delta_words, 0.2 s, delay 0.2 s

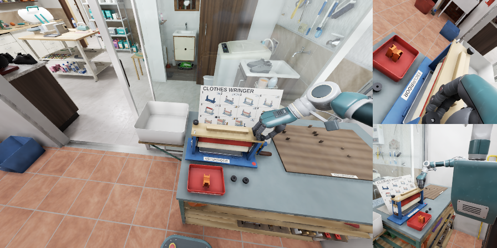R 315 423 333, 0 100 0, -99 0 12, 17, tips 15 32 124, 24 64 125, 6 63 125, -10 41 58, -21 40 52. Base. Camera 622, 0 72 69, 100 0 0

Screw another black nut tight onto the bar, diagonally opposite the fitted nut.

R up 2 away 1 tipaway 1 cw 18 close 15t503522492i498488496m500489496r499501498l500500500 B500500500
